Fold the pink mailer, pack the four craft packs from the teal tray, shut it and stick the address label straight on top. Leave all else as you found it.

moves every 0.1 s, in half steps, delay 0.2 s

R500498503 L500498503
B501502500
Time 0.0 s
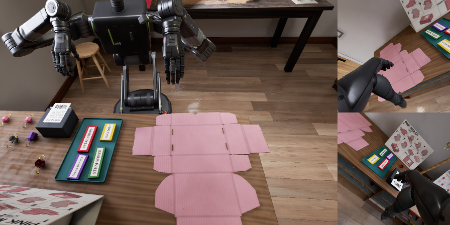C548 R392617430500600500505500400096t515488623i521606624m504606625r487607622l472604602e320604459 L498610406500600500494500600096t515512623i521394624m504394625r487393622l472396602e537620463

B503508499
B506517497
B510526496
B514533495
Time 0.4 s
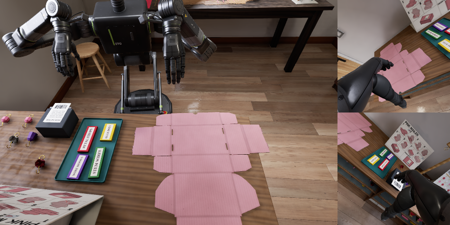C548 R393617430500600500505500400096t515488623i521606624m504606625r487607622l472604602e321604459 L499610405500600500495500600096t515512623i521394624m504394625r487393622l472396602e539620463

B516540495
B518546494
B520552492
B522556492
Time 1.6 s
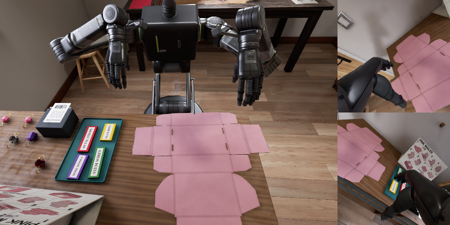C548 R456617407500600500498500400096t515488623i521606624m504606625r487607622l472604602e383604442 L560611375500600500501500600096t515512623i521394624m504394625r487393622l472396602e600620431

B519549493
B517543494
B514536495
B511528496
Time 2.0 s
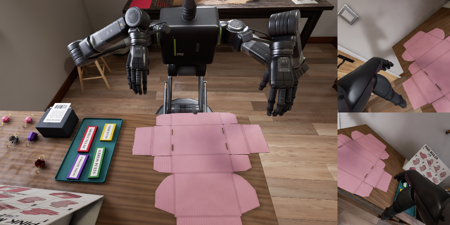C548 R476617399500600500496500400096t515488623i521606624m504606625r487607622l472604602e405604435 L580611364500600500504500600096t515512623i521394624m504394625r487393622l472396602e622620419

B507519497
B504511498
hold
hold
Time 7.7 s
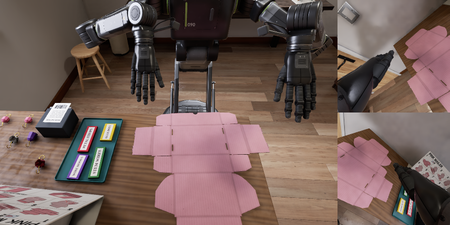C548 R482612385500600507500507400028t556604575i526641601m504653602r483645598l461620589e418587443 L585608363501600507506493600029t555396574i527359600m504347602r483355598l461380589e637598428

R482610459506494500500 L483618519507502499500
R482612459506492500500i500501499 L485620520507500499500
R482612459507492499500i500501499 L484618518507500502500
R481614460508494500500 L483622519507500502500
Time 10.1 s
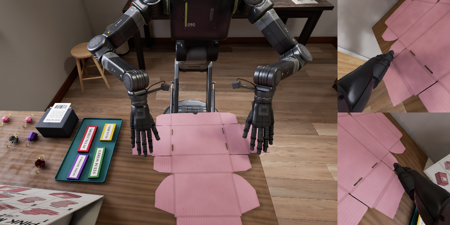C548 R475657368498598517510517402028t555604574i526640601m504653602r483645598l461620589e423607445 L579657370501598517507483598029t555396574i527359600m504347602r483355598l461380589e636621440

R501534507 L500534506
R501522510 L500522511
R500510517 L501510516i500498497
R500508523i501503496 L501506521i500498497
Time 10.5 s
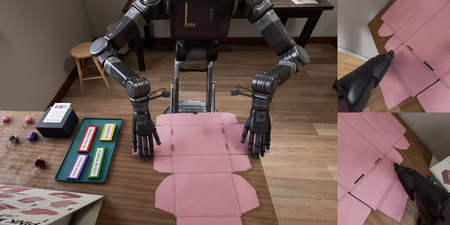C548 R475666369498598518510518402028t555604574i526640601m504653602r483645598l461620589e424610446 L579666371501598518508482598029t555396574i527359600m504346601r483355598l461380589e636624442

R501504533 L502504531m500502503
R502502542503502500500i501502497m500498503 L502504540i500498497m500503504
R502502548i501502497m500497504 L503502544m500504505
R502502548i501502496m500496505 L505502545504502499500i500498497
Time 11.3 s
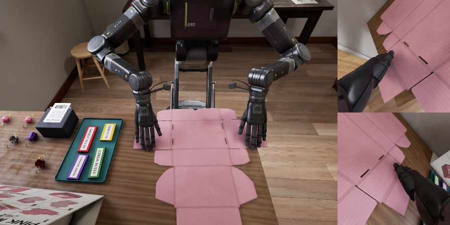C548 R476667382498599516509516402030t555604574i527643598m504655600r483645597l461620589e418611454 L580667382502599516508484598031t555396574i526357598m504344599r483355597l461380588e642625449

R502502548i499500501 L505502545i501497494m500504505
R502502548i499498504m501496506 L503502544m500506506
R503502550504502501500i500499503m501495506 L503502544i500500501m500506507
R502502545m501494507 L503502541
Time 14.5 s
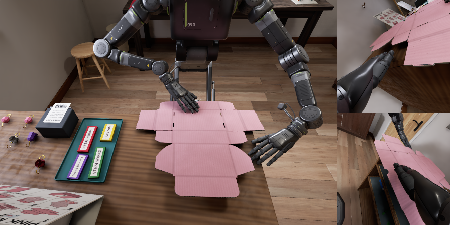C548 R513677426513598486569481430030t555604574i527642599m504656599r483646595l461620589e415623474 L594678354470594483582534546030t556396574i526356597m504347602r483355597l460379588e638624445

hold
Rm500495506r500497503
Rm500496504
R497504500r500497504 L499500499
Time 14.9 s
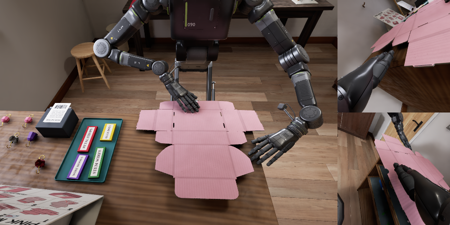C548 R513677426514598486569480430031t555604574i527644597m504656599r482646596l461620589e415623474 L594678354470594483582534546030t556396574i526356597m504347602r483355597l460379588e638624445

Rm500495505
L499498499
Rm500495506
Rm501495506r499497503
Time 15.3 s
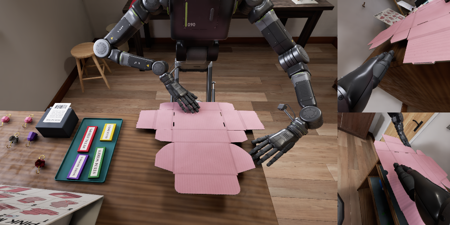C548 R513677426514598486569481430030t555604574i527644597m504655600r483646597l461620589e415623474 L594678354470594483582534546030t556396574i526356597m504347602r483355597l460379588e638624445

hold
Rr499497503
R496508501 Ll500498497
hold
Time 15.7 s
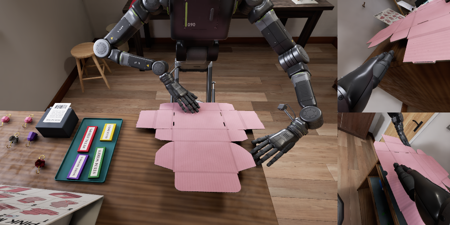C548 R513677426514598486569480431030t555604574i527644597m504654601r482645597l461620589e415623474 L594678354470594483582534546030t556396574i526356597m504347602r483355597l460379588e638624444

R496510501
Rm500495505
Rr499497504
hold
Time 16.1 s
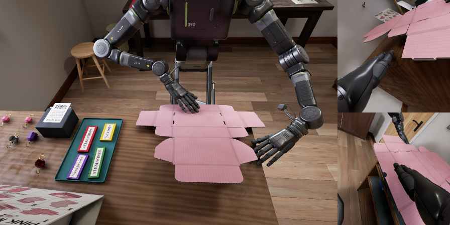C548 R513678426514598486569480431030t555604574i527644597m505653602r482645597l461620589e415623474 L594678354470594483582534546030t556396574i526356597m504347602r483355597l461379588e638624444

Rr499496504
R497504500
Rm499498503r499497503 L494498500500502500500
Rm499498502r499497504 L462498498500508500500
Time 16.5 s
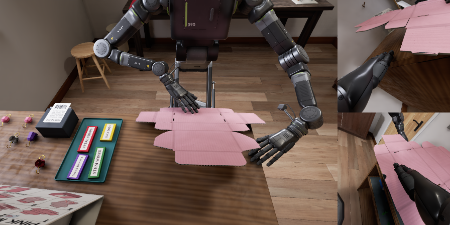C548 R513678426514598486569481431028t555604574i527644597m505651604r482645597l461620588e415623474 L594678354470594483582534546030t556396574i526356597m504347602r483355597l461379588e638624444

Rm499499501 L427500496500514500500
Rr500496504 L407500495500516500500
Rm499500500r500498502 L407498495500516500500
R497504500m499501500r500497503 L408498497500516500500
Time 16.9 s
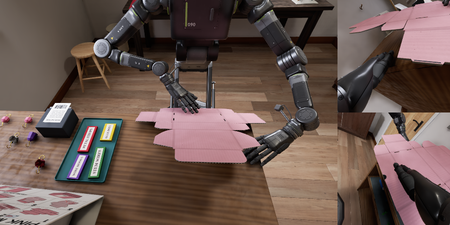C548 R513678426513598486569481431028t555604574i527644597m505651605r482645597l461621588e415623474 L586678353469594485584534542030t556396574i526356597m504347602r483355597l461379588e634625442

R499498499m499501499r500496504 L414496494500516500500
R506468489506510503500 L445500492
R513440473507518504500 L479500490500504500500
R519442445506522506500m498502497r499499501 L499502490500502500500
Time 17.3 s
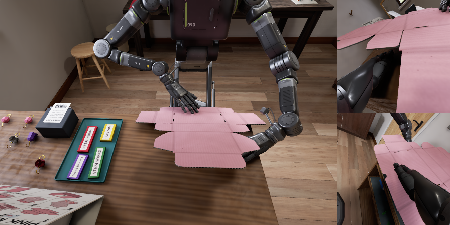C548 R513678426513598486569481431029t555604574i527644597m505653603r482645597l461621588e415623474 L567678352468594489588534532030t556396574i526356597m504347602r483355597l461379588e623626435

R520466425504520504500m499503496r500502498e538508439 L500498489
R516500427503516503500m500504495r500503497e536510451
R511528442501512501500m501504495e532516472
R505562470l499502497e524526499 Lm500500501
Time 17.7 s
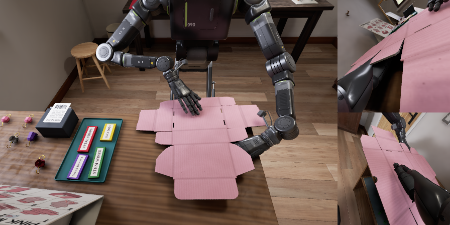C548 R516668416509599488560485421028t555604574i527644597m503650607r482642600l461621588e421625464 L564679350468594490589534530030t556396574i526356597m504347602r483355597l461379587e619625432

R500580492500502500500m500502497e515528516 L500494503497502500500
R497566503m499499500e510520513 L498478507499506501500m500500501
Ri500499500m499495505 L497460511500512500500t503500500m500501500
Ri501498503m499495505 L494454517500514500500m500499499e526482498
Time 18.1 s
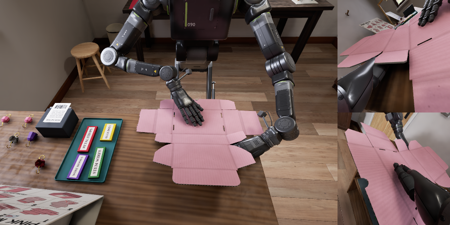C548 R518677407510598485556482419033t555604574i527646595m505657597r482647595l461621588e426629463 L565679350468594489589534529030t555396575i526356597m504346602r483355597l461379587e619625432

Ri501496505m499494506 L495454521500514500500t502499498m500500499
Rm499493507l500502498 L497462531500514500500t501499497m500500499
Rr501495506l500502497 L498470538500514500500t502499497m500500499
Ri501494507m499491508r501494507 L501478541503510497500t504500497
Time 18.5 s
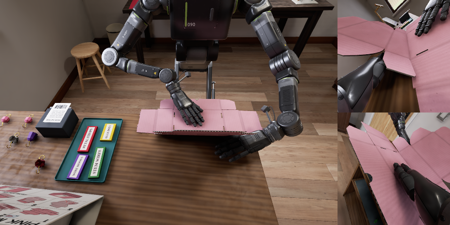C548 R518678407512597481555477420034t555604574i527648592m505659595r482649593l460622587e426631465 L564672353467594492592534521030t554397576i526356597m504347603r483355597l461378587e623622432

Rm499490510r501492510l500501498 L503486544502506493500
Ri501493508m499490511r501491510 L506492547502502490500
Ri500491511m499490512r501491511l499501497 L505498548502502490500
Ri500490511m499490513r501492509l499501497 L505506545502502490500
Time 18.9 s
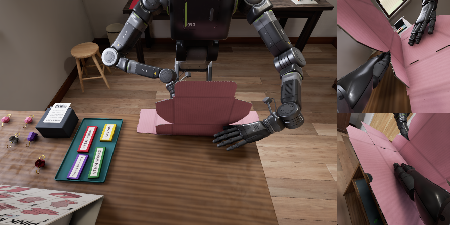C548 R518678407512597481555478420034t555604574i527648591m505658594r482649592l460623586e426631465 L564667361469595495594531515028t552395574i526356597m504347602r483355597l461378587e629622435

Ri500490511m498489513r501492509l499502495 L505512545502502490500t508502499
Ri501490510m499489513r502491510 L505522543502502493500
Rm499487515l500502497 L505526537t509503500
Ri501489512m499488514r502491510l500501499 L502518523t509504501
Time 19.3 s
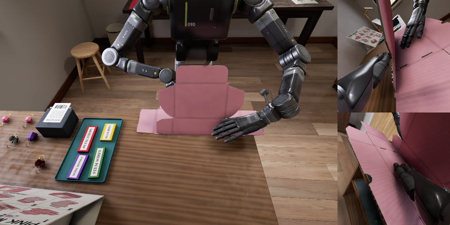C548 R519678406512597481555477420033t555604574i527646593m505657596r482647594l460622586e426631465 L565667371476597496596524515027t551394573i526356597m504347602r483355597l461378587e636622441

Rm499487515r502491510 Lt513506501
Rr502491511 Lt514506502l499498497
Rm498489512r502490511l500501498 Lt515507502
Ri501490511m498488513 Lt515507503
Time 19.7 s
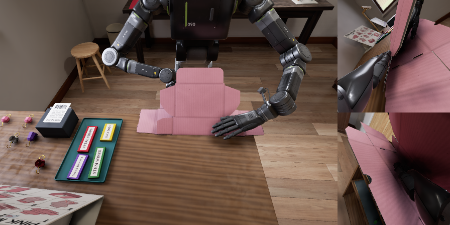C548 R519678406513597480555477420032t555604574i527645595m505657598r482646595l460623585e426631465 L565669376476597497596524516026t548392572i526356597m504347602r483355597l461378587e639623444

Ri500489511m498487514r502489511 Lt516508503
Rm498486514r502490510l500501499 L500510506496504496500t517509503
Ri500489511m498486515r502491509 L500510506t518510503
Rm498485514r502491509 Lt518509504
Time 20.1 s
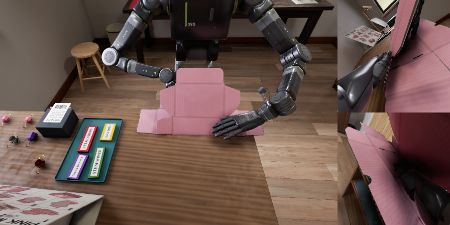C548 R519678406513597480555476420031t555604574i527644596m505656599r482646597l460622586e426631465 L565669375476597498596524517027t549393573i526356597m504347602r483355597l460379587e638623444

Rm498485515r502491509l499501498 L500508497t519510504
L501494452496506501500t517509504
Rm498485515r502491509 L509480405494506506500t514508503e445482440
Rm498484515l500501499 L544482399496500504500t510506502e456474445
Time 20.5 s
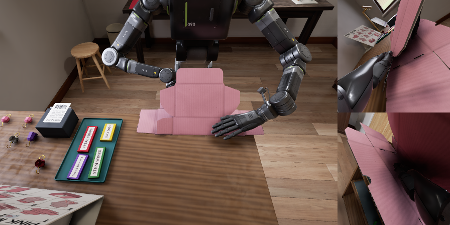C548 R519677406513597480555476420030t555604574i527643597m504655600r482645598l460623585e426631465 L565669375476597498596524517029t552395574i526356597m504347602r483355597l460379587e638622443

Rl500502498 L588492421497492500500t503501499e486472469
Rm498483516 L621502461499488496500t496498500
Rl500502498 L635498490499488496500t495497500
L638500508500490494500t493496499
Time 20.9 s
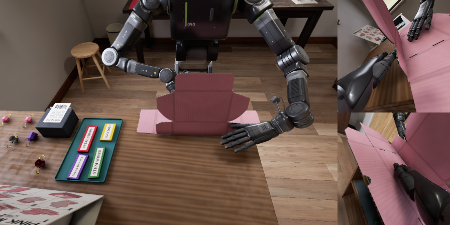C548 R519677406513597480555476420030t555604574i527643597m504655600r482645598l460623585e426631465 L574667358474596496595527517037t567403576i526356597m504347602r483355597l460378587e630618433

R491534511i501490510 L628500524502492493500t496496498
R491514508521504510500m499483516 L591498565502500493500t494496498e575486567
R491490503m499482517 L547494607502508493500e590486597
R493470501518504510500i500492508r502493507 L519492632502512493500e588478606
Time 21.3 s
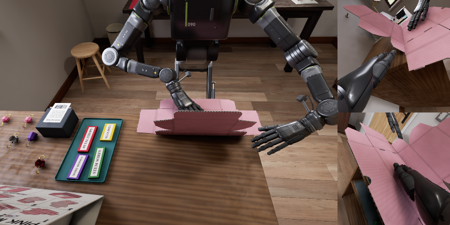C548 R519677406513597480555476420030t555604574i526643597m504655600r482644598l460624584e426631465 L602666359477597494594523524032t560399575i526356597m504347602r483355597l460378587e640615439

R493460501i499493506m497486512r501495505 L509490639502514493500e579464605
R494472500i499501499m497491507r500503497 L504490643502516493500e570448599
R497486500508504503500i499506494m499496503r498507493 L503492642501516496500e560434592
R501480501524516496500i500508492m501511491r498507492 L500496641501516496500
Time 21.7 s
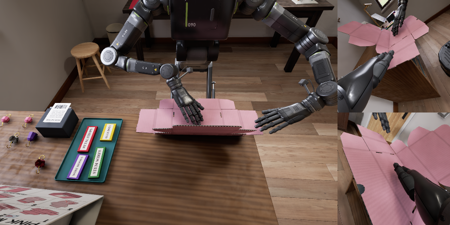C548 R518671406509599486554483417019t555604574i527634607m504641614r484637606l460624584e426628460 L610665384483598496597518517030t556396574i526356597m504347602r483355597l460378587e658610460

R504466501541530491500i500507493m502513489r499505495 L493498637503514494500
R503460500551536490500m501512489 L475510632503514494500
R504460501553536488500m501506493 L455522629502512493500
R503460500553536488500 L444528629502512493500
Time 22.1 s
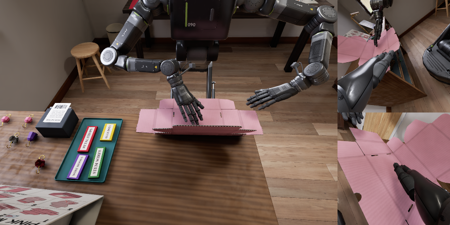C548 R519666407511599502544497410026t556604574i527642599m504647609r482644598l460624584e428626455 L610664413487599498599513507030t556396574i526356597m504347602r483355597l460378587e669594478

R501462501551536490500 L438530620502508493500
R503464503548534490500 L425538589501494499500
R503466503545532490500e517490478 L410544559501480504500
R501482501534522492500 L402546536500474506500
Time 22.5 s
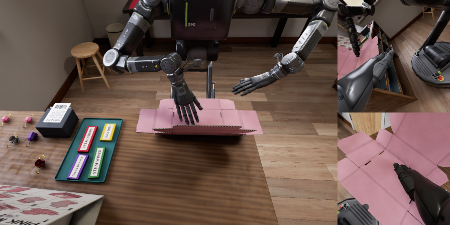C548 R520658408523591534520530407029t555604574i527643597m505653602r483645597l460624584e434625448 L600670440493600500600507499030t556396574i526356597m504347602r483355597l460378587e672582484

R500502500514510497500 L403542524498472507500
R497516503503502500500 L402538511497468511500e468618533
R494520506 L400532480495460518500e449638557
R493524510 L408526450493456521500e434638564
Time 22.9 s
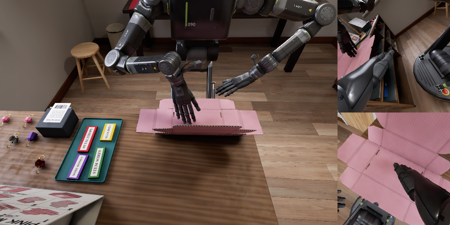C548 R521654409534580549507550414030t555604574i527643597m505653602r483645597l460624584e436624445 L581680449490599498598511515030t556396574i526356597m504347602r483355597l460378587e669598484

R493530513r499501499 L441514454494468514500
R493534513m497499502r498501499 L481502480497488506500
R494530508 L504480493499504499500
R496526504m495496505r496498502 L510462496500514497500l500499499
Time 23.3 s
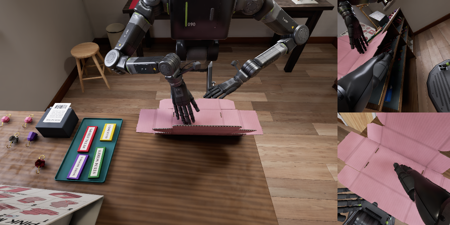C548 R520657411535581547507547412031t555604574i527643597m508656599r485647595l460624584e435625448 L562685443478597491589524540030t556396574i526356597m504347602r483355597l460378587e658623495

Rm494495506 L512452486501520496500
Rm494494507r495497503 L515450478501524496500
Rm493495507r494496505 L513450471501524496500l500498497
Rm492494507r494495505 L511452468500522497500
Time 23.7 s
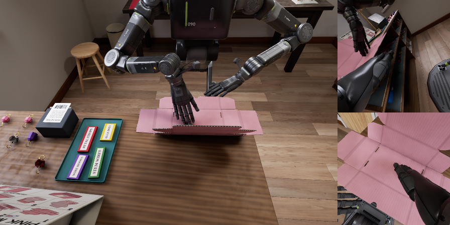C548 R520658411534583543507544410031t555604574i527643597m509657598r486649593l460624584e434626449 L564679442479598492592522533030t556396574i526356597m504347602r483355597l461379588e661618489

Rr493494506 L505456462499518499500l499497496
Rm491494506r493493507 L502460456499512501500l499496494
Rm490493508r492495505 L497466450500506503500l498496493
Rm490492509r491494506 L495474446499502504500l498496493
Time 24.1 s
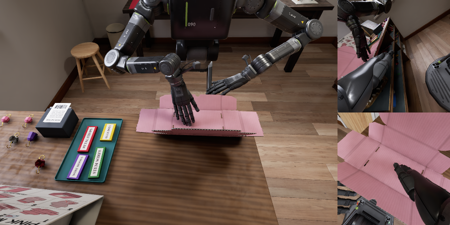C548 R520658411534584543507543410031t555604574i527643597m508656598r485648593l460624584e434626449 L567670436481598496596519519030t556396574i526356597m504347602r483355597l462381590e664612480

Rm490491509 L493484443499500504500l497496493
Rm490490511r492493508 L494494442499500504500l496495492
Rm491489511 L494504442499500504500l495495491
Rm491489511r492492508 L494514442499498504500l495494490
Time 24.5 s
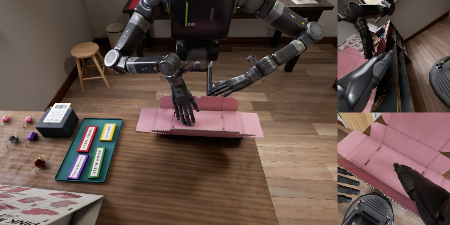C548 R521658411534584543508543410031t555604574i527643597m506657598r483648593l460624584e434626449 L567665426479598496596522516030t556396574i526356597m504347602r483355597l463380589e662613475

Rm491488512r492492509 L493524446500498503500l494495490
Rr492492509 L495528452500498503500l494495489
Rr493491509 L498520469l494496491
Rm492488512r493489511 Ll495497492
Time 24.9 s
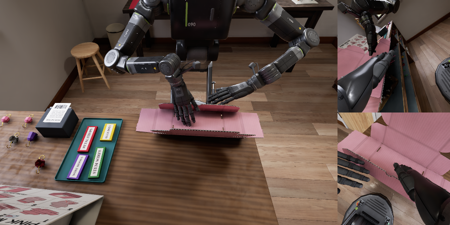C548 R521658410534584543508543410031t555604574i527643597m505656599r482647594l460624584e434626449 L566668416476597495596525515030t556396574i526356597m504347602r483355597l462375583e657619470

Rm492488512l500499500 L499502493l495498494
Rm492487513r493489511 Ll495499494
Ll495499495
Rm492487513r494489511 Ll495500496
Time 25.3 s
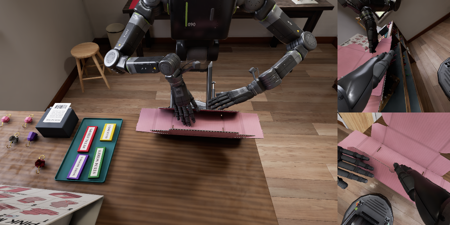C548 R520658410534584542508542410030t555604574i527643597m504655600r482646596l460623585e434626449 L566670412475597495595526515030t556396574i526356597m504347602r483355597l460371577e655621469

Rr494489511l499501498 Ll495500497
Rm493487512l499501497 Ll496500497
Rr494490510l499502497 Ll496501498
Rm493488511r494489510l499502496 L508476503503502497500l496501498
Rm493487512r494489510l499502496 L527430516504510496500l496501498
Rl500503496 L555418508503514494500l497500497
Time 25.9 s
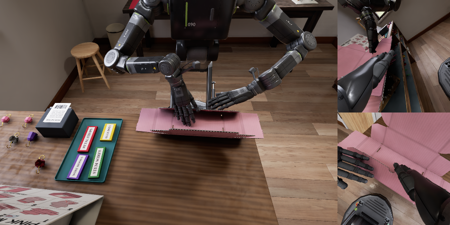C548 R520658410534584542508542410030t555604574i527643597m504654602r482645598l460621588e434626449 L566670412474597495595526515030t556396574i526356597m504347602r483355597l459371577e655621469

Rr494490509l500502497 L591444482503514492500l500500499
L617474457503510492500l504502503
L623488449503508492500l504502503
Rr494489509 L613500436503506492500
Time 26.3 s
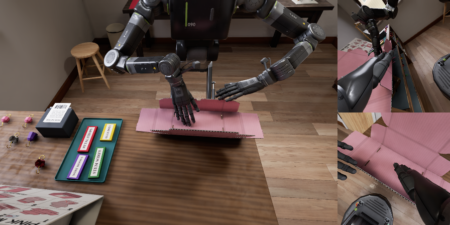C548 R520658410534584542508542409030t555604574i527643597m504653602r482645598l460621587e434626449 L577657413478597497597522506030t556396574i526356597m504347602r483355598l455373579e662611470

L592510414502504490500l501499499
L569520392502504490500l500499499
Rr495490510 L548528379500502489500l500499498
Rr495491509 L526534375499500490500l500499499
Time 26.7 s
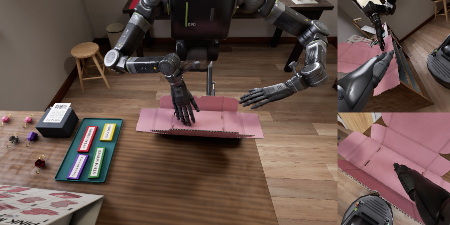C548 R520658410534584542508542409030t555604574i527643597m504653602r482645597l460621588e434626449 L601657399483598499598517502030t556396574i526356597m504347602r483355598l460377585e662609467

Rr495490510 L510540374500500492500
Rm494488511 L491540387
L476536406
L469532422
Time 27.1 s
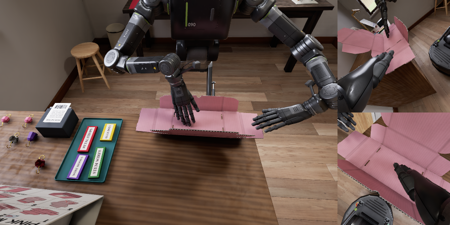C548 R520658410534584542508542409030t555604574i527643597m504653602r482645597l460621588e434626449 L608664374488599500599512501030t556396574i526356597m504347602r483355598l460376584e647615446

L456528440
L427516473e458498477
L416502508
L448486541
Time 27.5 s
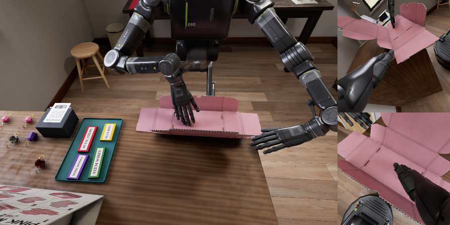C548 R520658409534584542508542409029t555604574i527643597m504653603r482644598l460621588e434626449 L602670357488599501599512501030t556396574i526356597m504347602r483355598l460375583e627613428

Rm493489510 L480476558
Rr494491508 L483476563
L471480562500500503500i501500500
Rm493489510 L461488557500500506500i502500499
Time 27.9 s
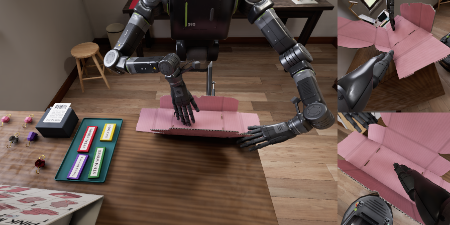C548 R520658409534584542508542409029t555604574i527643597m504653603r482644598l460621588e434626449 L591669363490599500599510501030t556396574i526356597m504347602r483355598l460375583e633617434

Rr494491508 L454496553501500507500i503499498
Rm493489510 L445504544500500508500i503499498
L438510540500502508500i501500500m502500500
Rr494491509 L436510534501502510500i499500501
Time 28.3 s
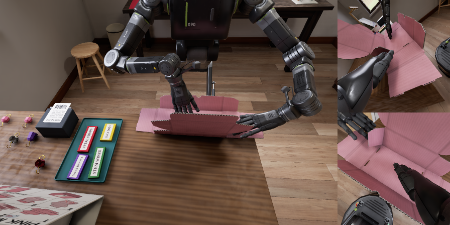C548 R520658410534584542508542409029t555604574i527643597m504653602r482644598l460621588e434626449 L585666373487599499599513502029t556396574i526357597m504347602r483355598l460375583e640620443

Rm493489510 L437514530501502510500
Rr494491509 L437520521500500508500m500499499
L436526517500500506500
L439528506500500503500e473518492
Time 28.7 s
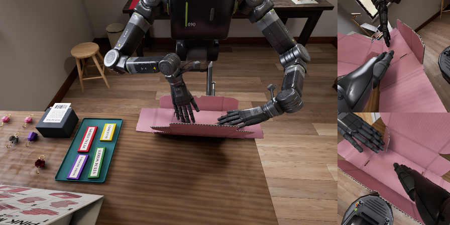C548 R520658410534584542508542409030t555604574i527643597m504653602r482645598l460621588e434626449 L571668382480598500598520501030t556396574i527356596m505348603r483355598l460375583e639625447

L448528500500500503500i500500499r499500500
L470516495l500501501
L490504498i500501500
Li500500501
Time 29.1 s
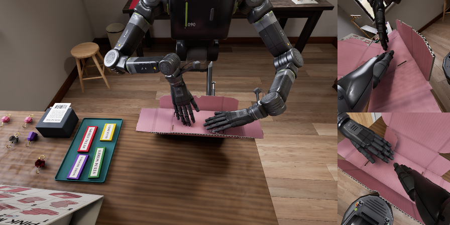C548 R520658410534584542508542409030t555604574i527643597m504653602r482645598l460621588e434626449 L560674384477597500597523501030t556396574i527356597m505347602r483355598l460375583e634629446

Ll500501501
Ll500502501
Rr494491508 Li500501500l500502502
hold
